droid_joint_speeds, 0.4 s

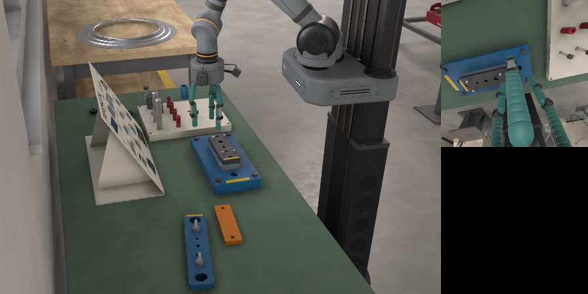R joints -65 94 38 121 -5 25 -70, 405 -5 116, -1 1 -100, 57 -82 -1, 70. Torso joints 854. Base. Camera 685 1518 879, -18 -86 -48, -98 20 1

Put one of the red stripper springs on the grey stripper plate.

[0.63, -0.27, 0.20, -0.53, -0.11, 0.39, -0.46, 0.79, -0.001, 0.000, 0.000, 0.000]
